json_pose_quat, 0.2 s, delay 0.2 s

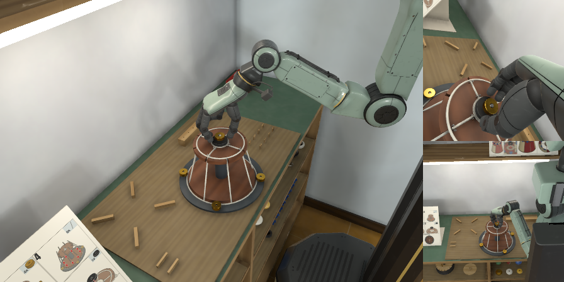R 483 213 203, 2 1 -100, 82 57 2, 40, tips 20 27 149, 31 86 150, 8 86 150, -13 49 80. Base. Camera 105 840 779, 42 -65 -63, -86 -51 -5
{"arm": {"position": [0.483, 0.213, 0.203], "rotation": [0.004, 0.462, 0.887, 0.008], "gripper": 0.040, "thumb": [0.020, 0.027, 0.149], "index": [0.031, 0.086, 0.150], "middle": [0.008, 0.086, 0.150], "ring": [-0.013, 0.049, 0.080]}, "base": [0.000, 0.000, 0.000]}

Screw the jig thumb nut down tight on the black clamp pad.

{"arm": {"position": [0.484, 0.214, 0.203], "rotation": [0.004, 0.446, 0.895, 0.007], "index": [0.031, 0.085, 0.150], "middle": [0.008, 0.085, 0.150], "ring": [-0.013, 0.049, 0.079]}}
